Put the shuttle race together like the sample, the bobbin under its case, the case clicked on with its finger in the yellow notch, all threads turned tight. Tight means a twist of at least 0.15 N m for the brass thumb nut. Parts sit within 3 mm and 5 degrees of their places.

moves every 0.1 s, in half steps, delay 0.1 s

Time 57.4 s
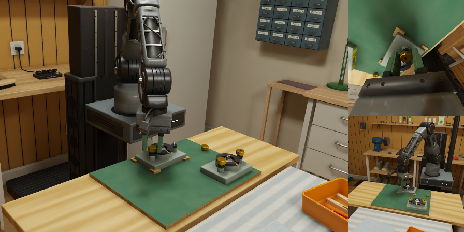C519 R489605473499600499400499497026e473502537

R500500500500500500500
hold
hold
R500500500500550500500
R500500500500600500500
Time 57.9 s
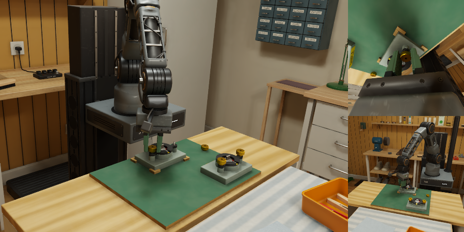C519 R490605473499600500400499495024e473502537

R500500500498622501500
R500500500497620500500
R500500500497622500500
R498500501500622500500
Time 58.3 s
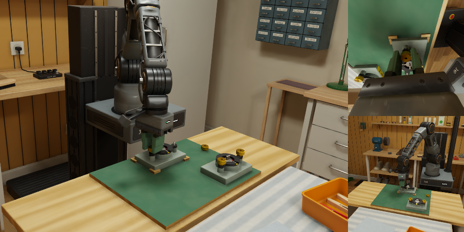C519 R490605473499600500427500569024e473502537

R498500501500620500500
R498500501498622501500
R498500501498622501500
R498500501498622501500
